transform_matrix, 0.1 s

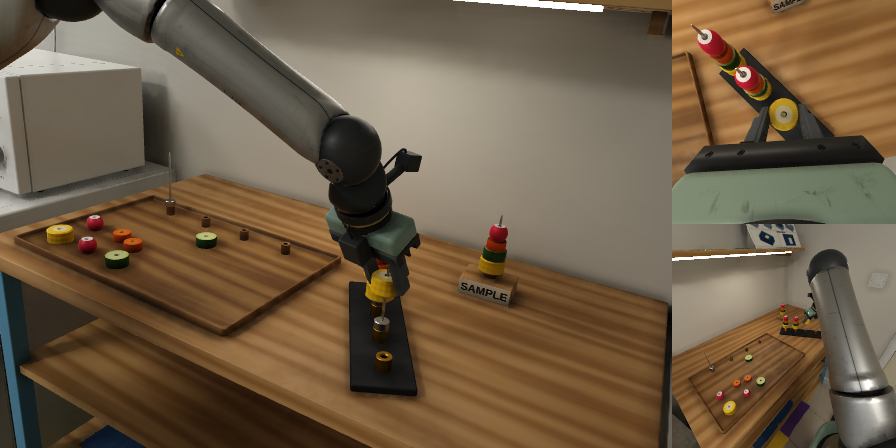R 482 -531 109, 49 -10 -87, -21 -98 0, 41. Base. Camera -179 -795 454, 82 44 -36, 49 -86 8
matrix: 0.847 -0.212 0.487 0.482 -0.185 -0.977 -0.105 -0.531 0.498 -0.001 -0.867 0.109; gripper: 0.041
base: 0.000 0.000 0.000

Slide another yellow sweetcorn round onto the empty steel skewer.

matrix: 0.847 -0.212 0.487 0.482 -0.184 -0.977 -0.106 -0.531 0.499 0.000 -0.867 0.080; gripper: 0.031
